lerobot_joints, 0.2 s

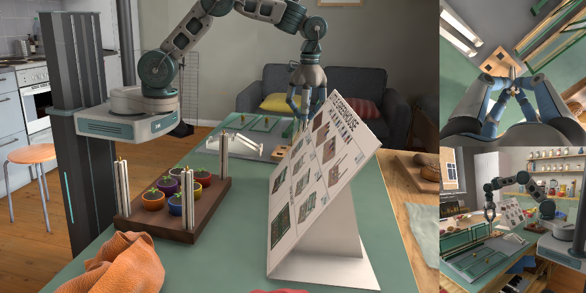R joints 20 -42 35 77 0 68 18, 641 114 947, 0 0 -100, 100 7 0, 13, tips 0 -16 157, 16 0 157, 0 16 157, -16 0 157. Torso joints 578. Base. Camera 795 -989 1234, -35 87 -35, 93 38 1
{"j1.pos": 20.2, "j2.pos": -42.0, "j3.pos": 34.8, "j4.pos": 77.5, "j5.pos": -0.5, "j6.pos": 67.5, "j7.pos": 17.9, "grip.pos": 8, "thumb_x.pos": 0.0, "thumb_y.pos": -15.9, "thumb_z.pos": 156.7, "index_x.pos": 16.0, "index_y.pos": 0.0, "index_z.pos": 157.1, "middle_x.pos": 0.0, "middle_y.pos": 15.8, "middle_z.pos": 156.9, "ring_x.pos": -15.7, "ring_y.pos": 0.0, "ring_z.pos": 157.4, "t1.pos": 578.0, "forward.pos": 0.0, "left.pos": 0.0, "turn_left.pos": 0.0}

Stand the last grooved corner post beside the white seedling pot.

{"j1.pos": 20.3, "j2.pos": -42.0, "j3.pos": 34.8, "j4.pos": 77.5, "j5.pos": -0.5, "j6.pos": 67.5, "j7.pos": 17.9, "grip.pos": 0, "thumb_x.pos": 0.0, "thumb_y.pos": 3.7, "thumb_z.pos": 145.2, "index_x.pos": -13.3, "index_y.pos": 0.0, "index_z.pos": 136.8, "middle_x.pos": 0.0, "middle_y.pos": -14.9, "middle_z.pos": 136.1, "ring_x.pos": 16.0, "ring_y.pos": 0.0, "ring_z.pos": 135.7, "t1.pos": 578.0, "forward.pos": 0.1, "left.pos": 0.0, "turn_left.pos": 0.0}
